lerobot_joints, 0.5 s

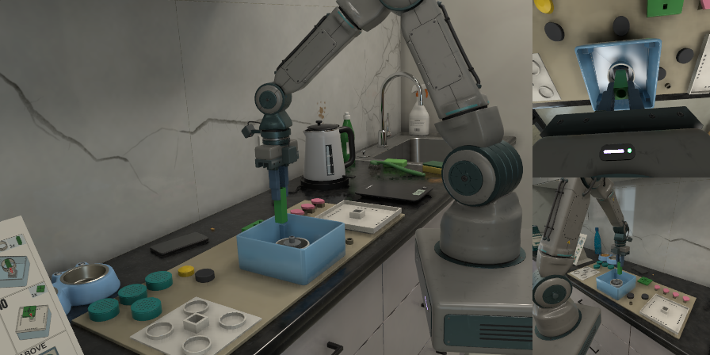R joints 39 19 25 114 -10 49 17, 475 -134 177, 0 0 -100, -42 -91 0, 21. Torso joints 554. Base. Camera 260 975 506, 21 -95 -25, -98 -20 -7
{"j1.pos": 38.8, "j2.pos": 19.0, "j3.pos": 24.7, "j4.pos": 114.3, "j5.pos": -10.4, "j6.pos": 48.8, "j7.pos": 16.5, "grip.pos": 19, "t1.pos": 554.1, "forward.pos": 0.0, "left.pos": 0.0, "turn_left.pos": 0.0}

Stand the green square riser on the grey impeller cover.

{"j1.pos": 38.5, "j2.pos": 17.5, "j3.pos": 24.6, "j4.pos": 120.4, "j5.pos": -10.0, "j6.pos": 44.5, "j7.pos": 17.2, "grip.pos": 0, "t1.pos": 554.1, "forward.pos": 0.0, "left.pos": 0.0, "turn_left.pos": 0.0}
